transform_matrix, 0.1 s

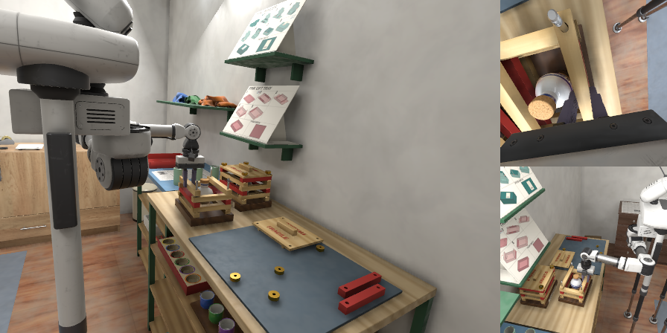R 554 326 140, 0 0 -100, -100 9 0, 23. Base. Camera 116 -753 490, 55 80 -21, 83 -55 9
matrix: -0.090 -0.996 0.002 0.554 -0.996 0.090 -0.002 0.326 0.002 -0.002 -1.000 0.140; gripper: 0.023
base: 0.000 0.000 0.000

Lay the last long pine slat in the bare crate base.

matrix: -0.089 -0.996 0.003 0.554 -0.996 0.089 -0.002 0.326 0.002 -0.003 -1.000 0.134; gripper: 0.034
